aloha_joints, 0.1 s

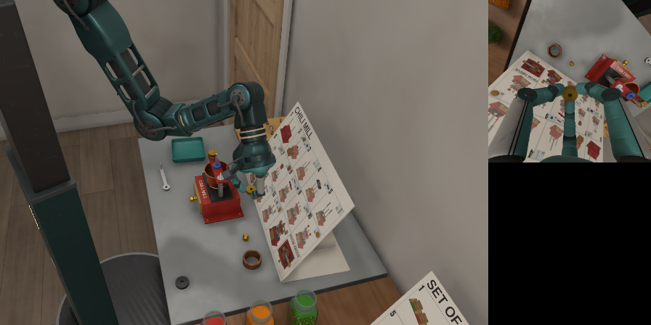R joints 55 19 107 -28 -99 -140, 283 -363 220, 2 5 -100, 27 96 5, 20, tips 0 -18 152, 17 10 152, -15 9 152. Torso joints 829. Base. Camera -211 -985 1025, 45 59 -67, 81 -58 3
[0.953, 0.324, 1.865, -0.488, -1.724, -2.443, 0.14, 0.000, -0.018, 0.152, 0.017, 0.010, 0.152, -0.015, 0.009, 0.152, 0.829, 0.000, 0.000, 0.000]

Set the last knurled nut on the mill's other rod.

[0.943, 0.312, 1.892, -0.482, -1.731, -2.462, 0.03, 0.000, -0.008, 0.147, 0.003, 0.002, 0.145, -0.002, 0.001, 0.145, 0.829, 0.000, 0.000, 0.000]
